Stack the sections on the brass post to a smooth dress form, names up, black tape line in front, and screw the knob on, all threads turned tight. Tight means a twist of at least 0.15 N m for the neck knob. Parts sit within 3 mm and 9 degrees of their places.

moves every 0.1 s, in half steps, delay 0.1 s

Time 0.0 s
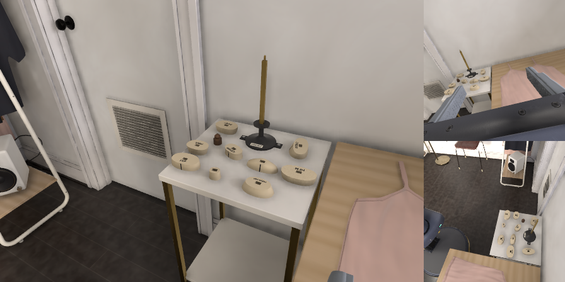C532 R526531266544519588590495456110e457458254

hold
B500504500
B500515499
B500529498
B500542497
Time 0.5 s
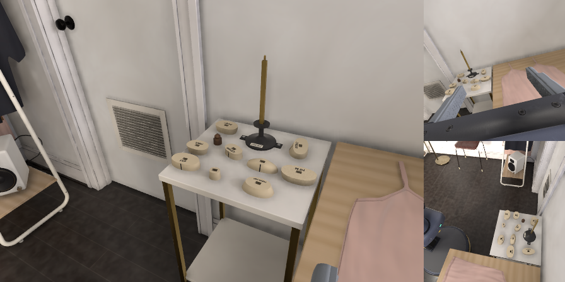C532 R522531270544519588590496456110e452458257

B499552497
B499557496
B500558496
B500555496
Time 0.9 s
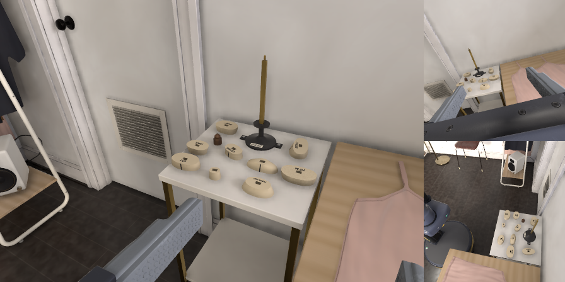C532 R502531284545519587589495455110e433458272

B499548497
R503500497 B499538498
B500524499
B501510499
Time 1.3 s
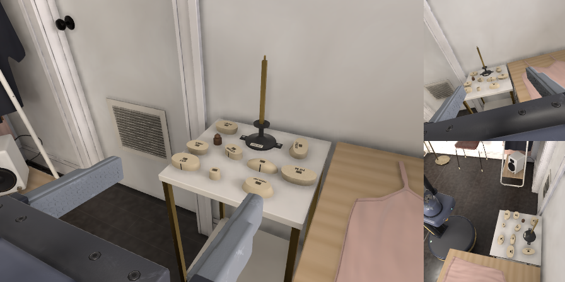C532 R488531294546519587589495454110e420458282

B506505499
B516508499
B528514499
B539519498
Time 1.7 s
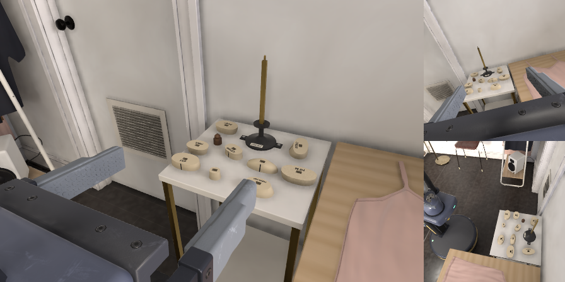C532 R490531298546519587589495454110e421458286

B547523497
B552526497
B555528497
B556528497
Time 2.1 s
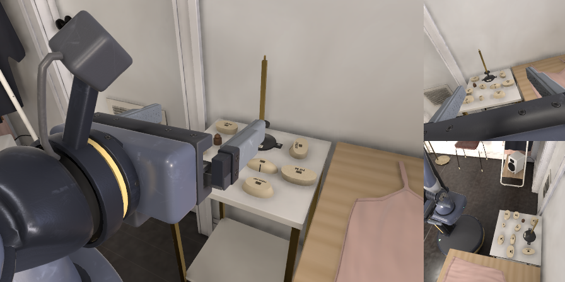C532 R496531325547519586588495453110e427458314

B552526497
B547524497
B541521497
B531516498
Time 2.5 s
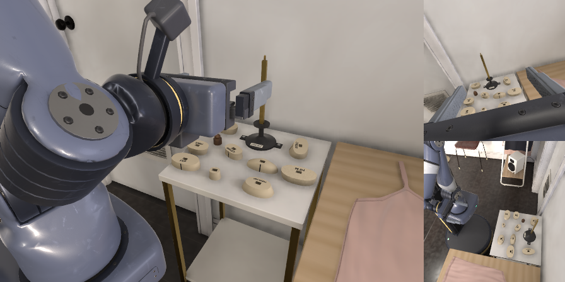C532 R501531348548519586588495452110e432458337

B520510499
hold
hold
hold
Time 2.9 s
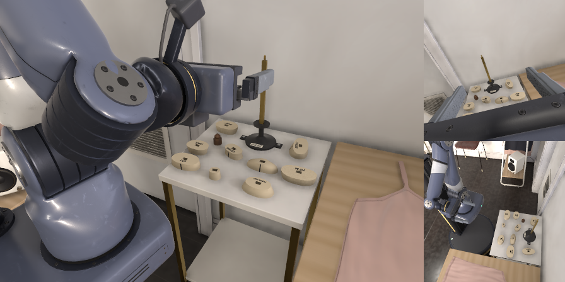C532 R503531353548519586588495452110e433458343

hold
hold
R509510508498492501500
R517522514496484501496
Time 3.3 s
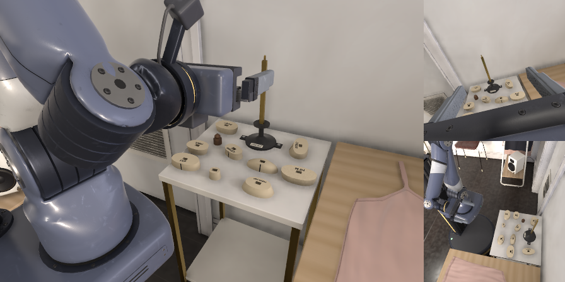C532 R503532353546519587589495454110e435457341

R527532520493476501500
R532540526491470502491
R535548530491466502500
R538552534491466502493
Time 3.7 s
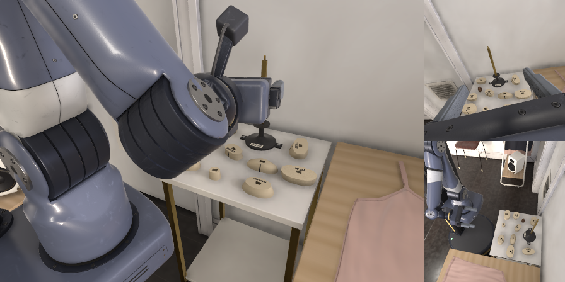C532 R510540359525525593597494475100e451458330

R538552534488466502500
R538552534490466500492
R538552534490466500500
R539554532490466500494
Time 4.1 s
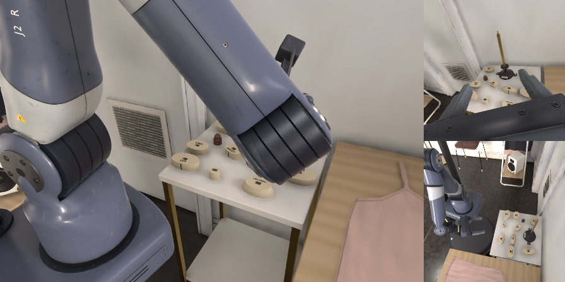C532 R519553367499533595600494503085e472464326

R538554534490468498500
R539556535490468498495
R538556534490468498500
R538556534490466498500
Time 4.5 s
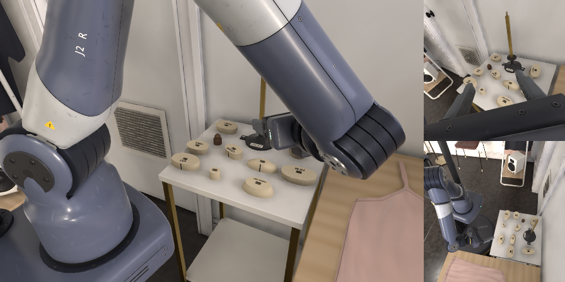C532 R527565375476539589596494528074e491473329

R536556535490466498500
R536556535490468498500
R538558534491468495500
R538558534491466495500
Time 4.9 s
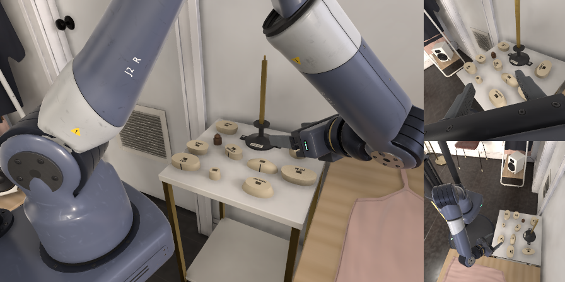C532 R536578382455546576585495553074e507486337

R539560535491466495500
R538558534491468495500
R536560535491466495500
R536560535492468494500
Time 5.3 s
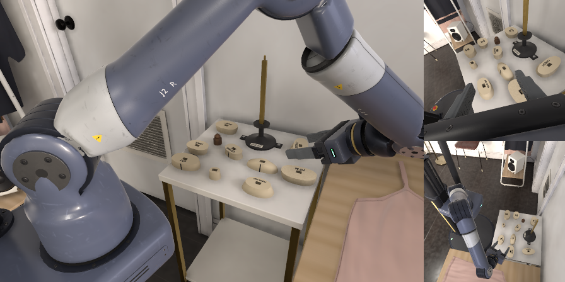C532 R544592390438553558568497574074e518503347

R535558533492468494500
R533554530492470494500
R526546525493474495500
R519534520496480495500
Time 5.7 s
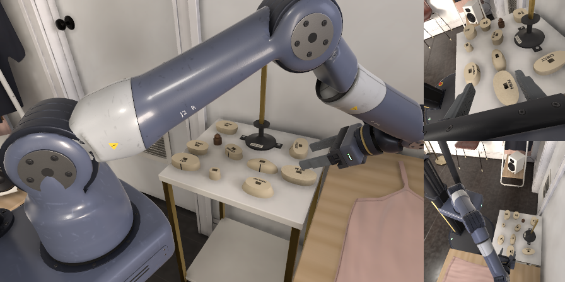C532 R552604397429558539549500587074e525522357

R509516511
R501504502499498498500
hold
hold
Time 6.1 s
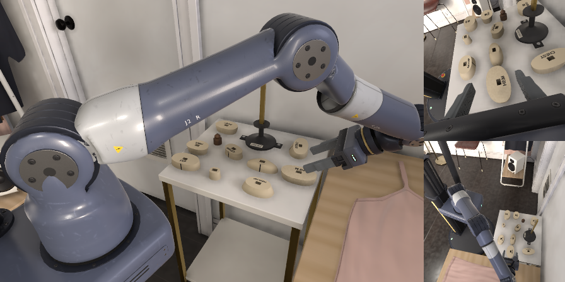C532 R553606398428560536545501589074e525526359

hold
hold
hold
R497496497
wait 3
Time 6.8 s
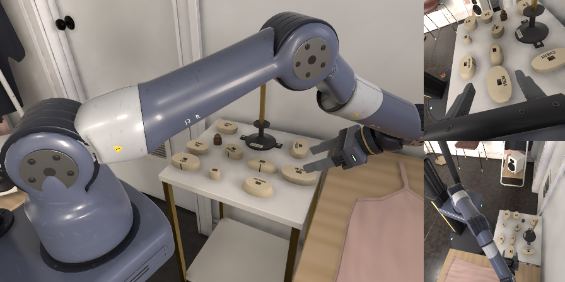C532 R553606398428560536545500589074e525525359

R491518505502500499500
R482538510
R478548511
R476550512
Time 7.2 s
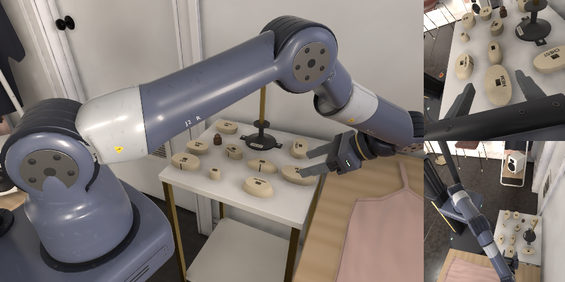C532 R550613400428560536545500589074e526528360

R479544509
R484532506
R491514502
hold
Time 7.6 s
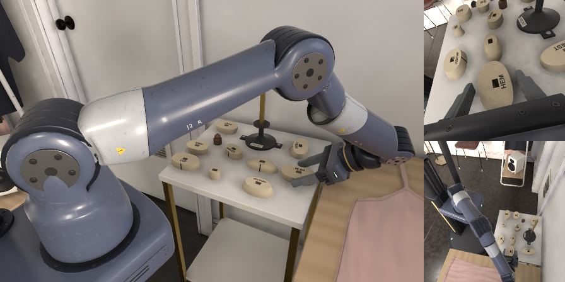C532 R547620401428560536545500589074e526530362

hold
R499498498500500497475
hold
R500498500500500500500
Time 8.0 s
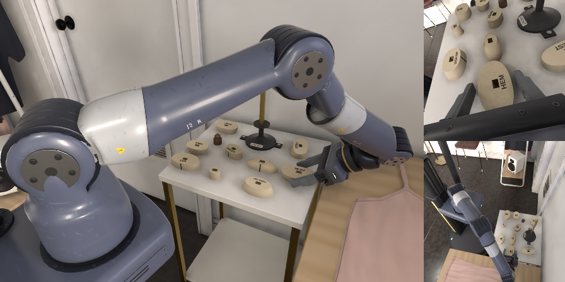C532 R547620401429561536545499589067e526530362

hold
hold
hold
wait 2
R499476498
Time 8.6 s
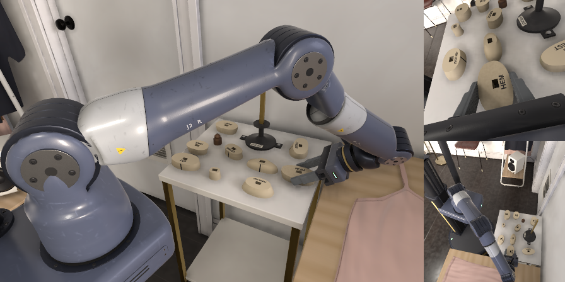C532 R547620401429560536545499589053e526530362

R496450498
R490436498502488499500
R480438498500476497500
R475448498500468497500
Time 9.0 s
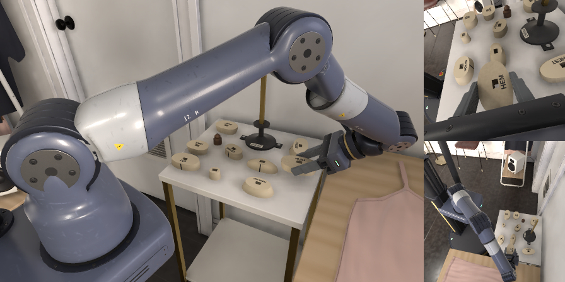C532 R545608401427561530537499593053e523521363

R475464498500464497500
R476474496500462497500
R476476496500462497500
R477476498500464497500
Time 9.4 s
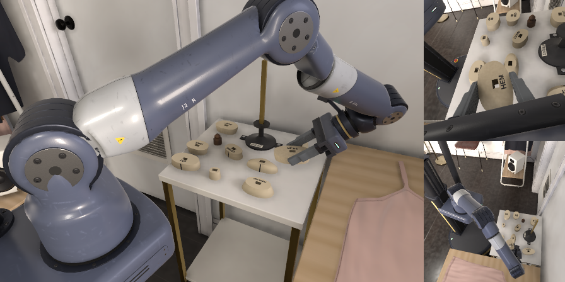C532 R540603401423563512513498599053e520518367

R479480497500464497500
R479482497500464497500
R480480498500464497500
R482478497500464497500
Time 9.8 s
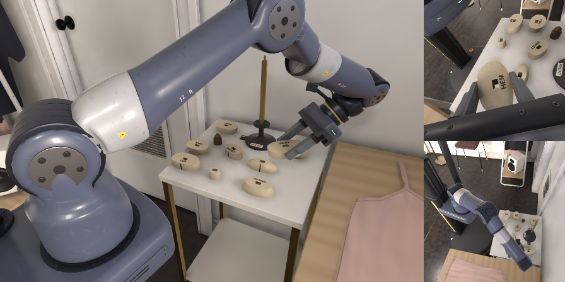C532 R536598400424565490485498599053e516515373

R482478497500462497500
R485478497502462496500
R486478499502464496500
R489478499500464497500
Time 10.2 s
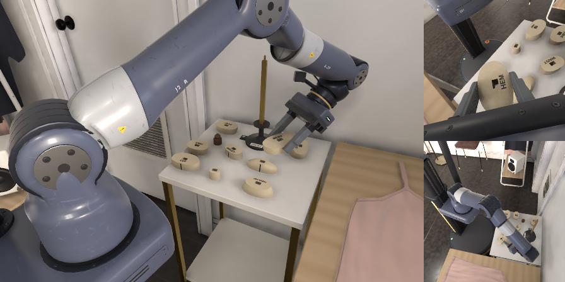C532 R532593400433567468455498589053e510510380

R490476500499464496500
R492472499500464497500
R493470501500462497500
R495470504500464497500
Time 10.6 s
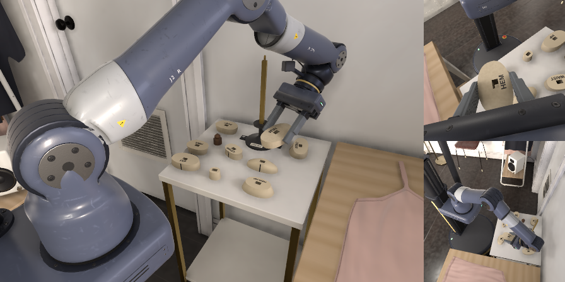C532 R531588400444568453435499576053e505506384

R497468505500464497500
R499464506499462498500
R501462507499462498500
R502462509499464498500
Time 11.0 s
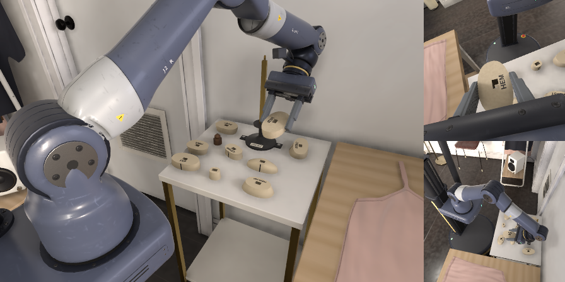C532 R531581402461569439416500554053e499501387

R503460510499464498500
R505458512497464500500
R504454515497464500500
R506454516497464500500
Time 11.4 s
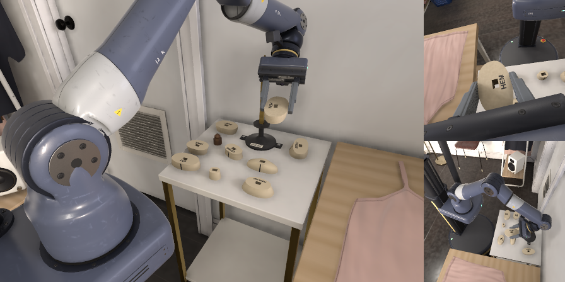C532 R532571406482568429403501525053e490495390

R505454519497464500500
R505452522497464500500
R505452525497464500500
R504456527497464500500
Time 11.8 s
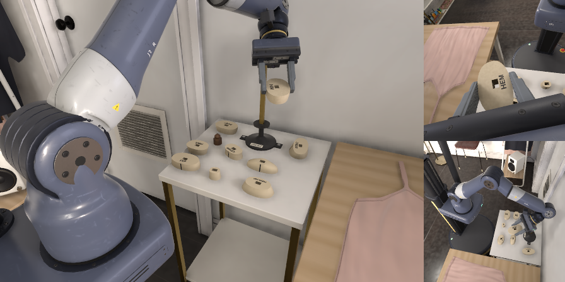C532 R533561411503566425400502498053e483490392

R505460532497464500500
R502464534497464500500
R501466538497462500500
R499470540497464500500
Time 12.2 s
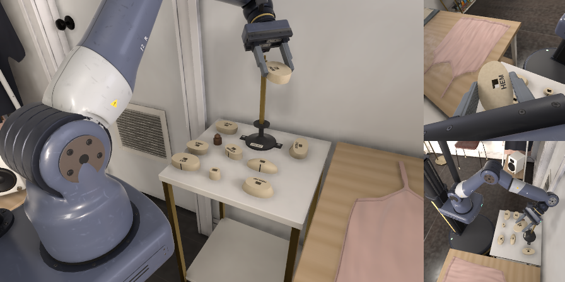C532 R534553418521565427404501473053e478488393

R500472541497464500500
R500474541497464500500
R499474543499462498500
R497478544497462497500
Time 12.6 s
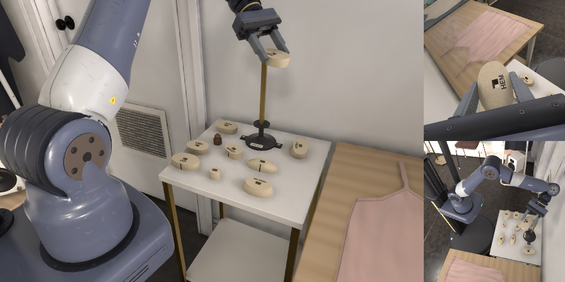C532 R534547428541563434415500447053e472486394

R497482544497464497500
R497484544499464498500
R499490543499464498500
R497496544499464498500
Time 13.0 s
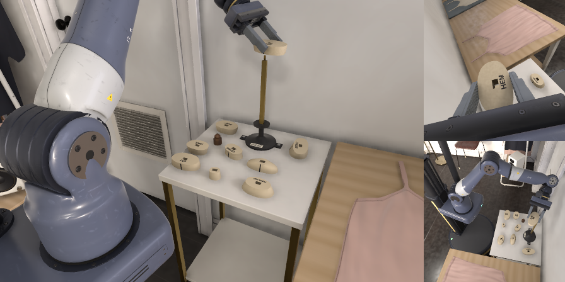C532 R533544438559561447433501426053e466483394

R495502541499466498500
R497514528500474500500
R498522517500484500500
R499516506500492500500
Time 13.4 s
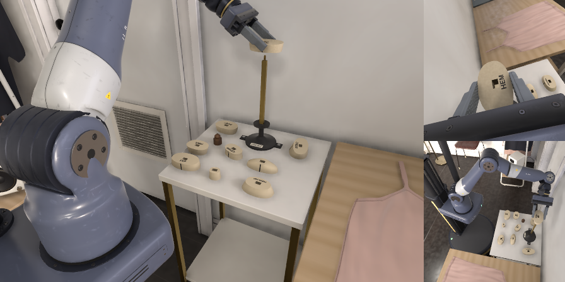C532 R532547447570560461452500412053e462482394

hold
R500498497
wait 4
R502498496
hold
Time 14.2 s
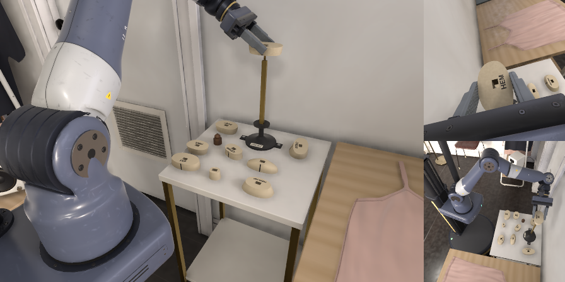C532 R532547447571560462453500412053e462482394

hold
hold
R498508501
R499520506
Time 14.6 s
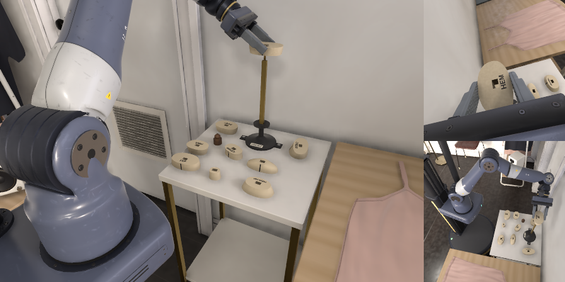C532 R533548447571560462453500412053e462482395

R501526504499500498500
R502526499
R500536497500500500500
R500546497
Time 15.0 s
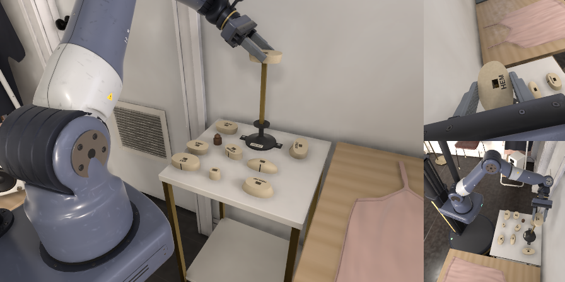C532 R533554448571559462453500412054e463484397

R500564497
R500582497
R500592497
R500592497
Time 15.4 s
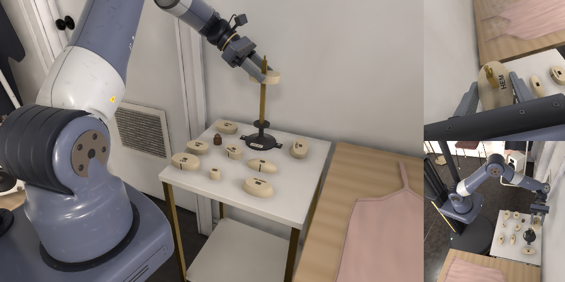C532 R533570448571559462453500412053e465490401

R500596497
R500592497
R500586497
R500578497
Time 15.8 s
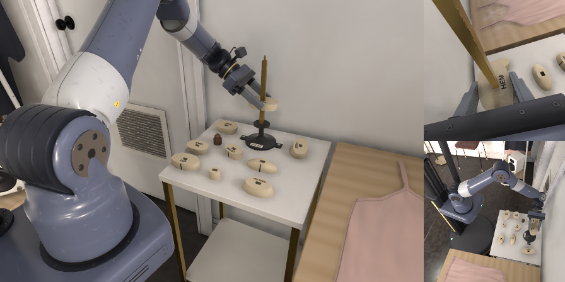C532 R533591448571559462453500412053e467500408

R500558497
R499538498
R499518498
hold
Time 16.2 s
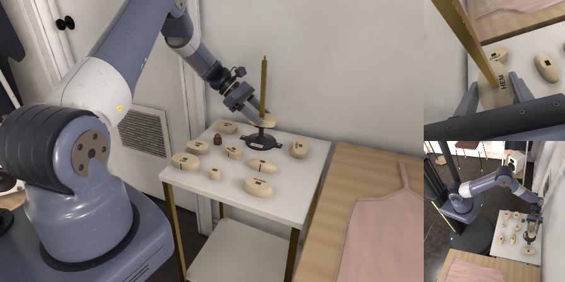C532 R533603448571559462453500412054e469508413

hold
R502500499500500500518
hold
hold
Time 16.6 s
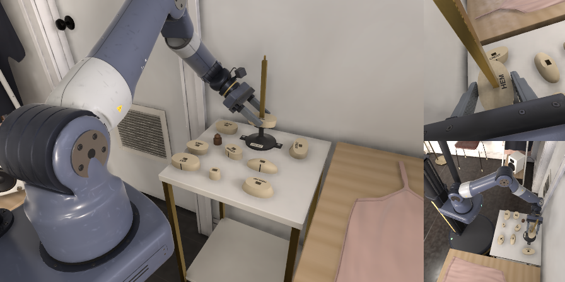C532 R533603448571559462453500412068e469509413

hold
hold
hold
R482488507
R463476515
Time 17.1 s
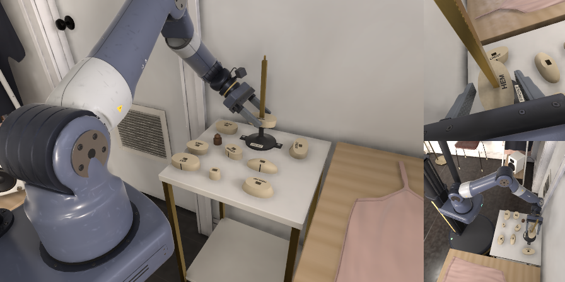C532 R532603448571559462453499412071e469509413

R439470517501498502500
R422476510501496502497
R411488493500494500500
R409504474501494502500
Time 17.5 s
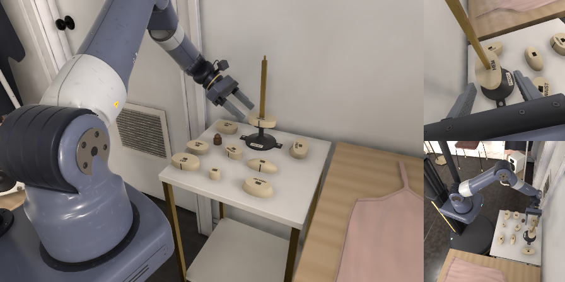C532 R518597451572560464455500411068e461504413

R411512462500492503500
R415516453500492503500
R417520452501492502500
R417520449501492502500
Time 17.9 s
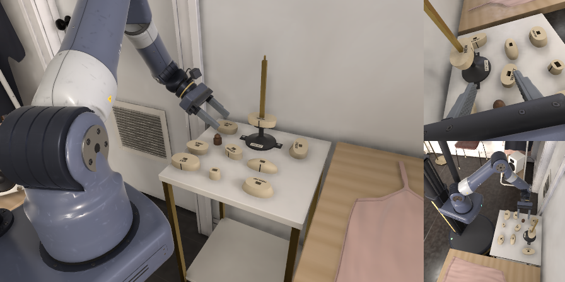C532 R498601443573561469461500408068e450497411

R417522446500490503500
R419522445500490503500
R420522444500492503500
R427520449503492503500
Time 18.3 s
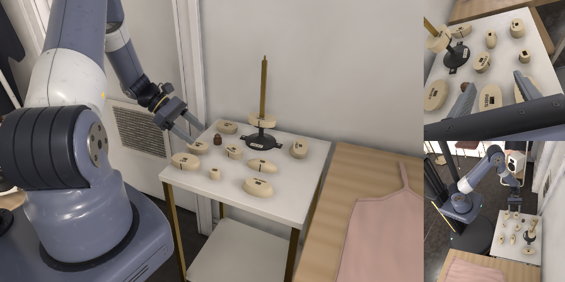C532 R479606432575562475468500405068e438493409

R440516456503492503500
R456512466500494503500
R478506482
hold
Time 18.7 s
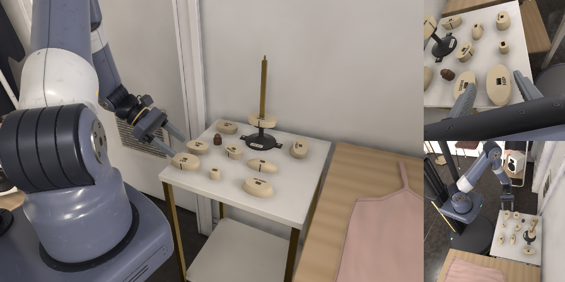C532 R467609423575563479473500404068e428492407

R502500499
hold
hold
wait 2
R500500500
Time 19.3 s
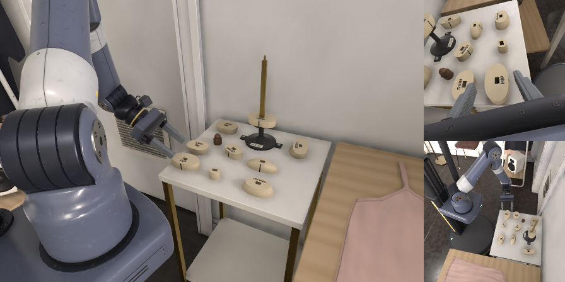C532 R467609424575563479473500404068e428492407

hold
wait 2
R509514498
R517528496
R523536494
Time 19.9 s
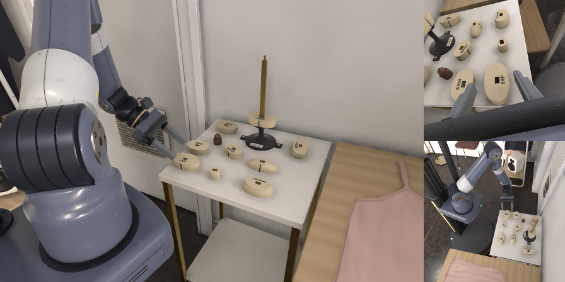C532 R468612423575563479473499404068e428493408

R522538492
R519532495
R513524494
R509512495
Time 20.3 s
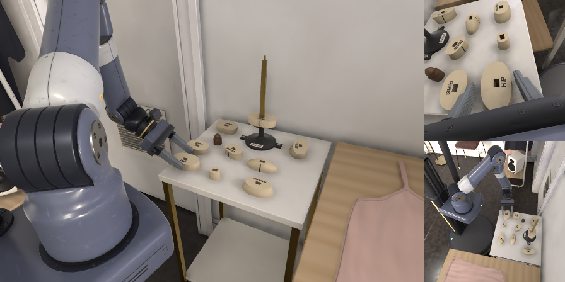C532 R473620422575563479473499404068e431500413

hold
hold
R500500497502500499481
hold
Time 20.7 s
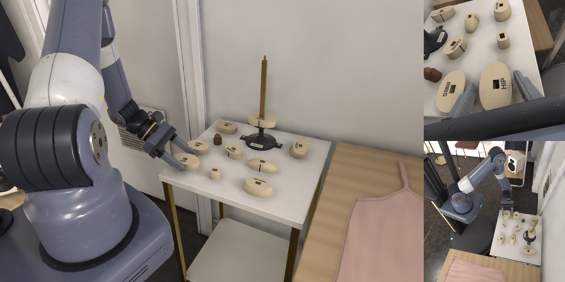C532 R473621422575563479473500404064e431501414

hold
R500498500
hold
hold
hold
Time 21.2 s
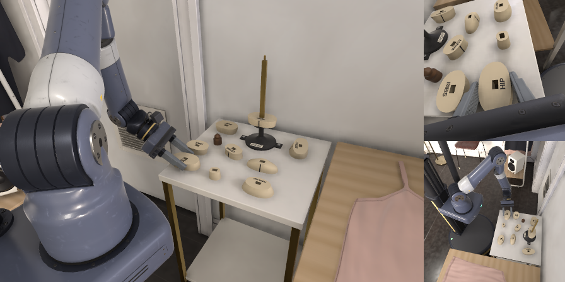C532 R473621422575563479473500404054e431501414

R500474497
R502446499
R515422506
R533410515500502500500
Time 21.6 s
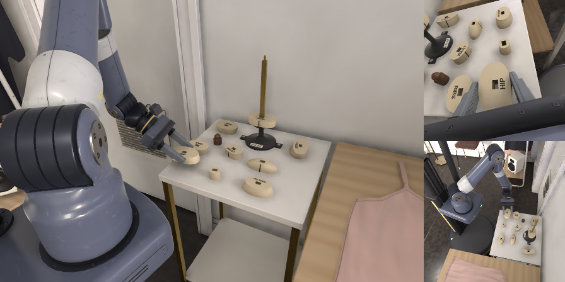C532 R474610423575563479473500404054e433493408

R546406522500504500500
R550408523
R554408525499502496500
R556408527
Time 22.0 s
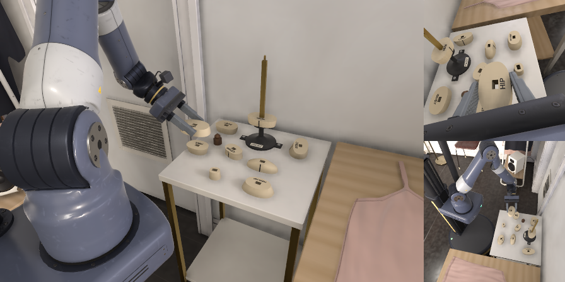C532 R484592428574563478471500404054e439483399

R556410527499502498500
R560410526
R563412526502502499500
R560414526
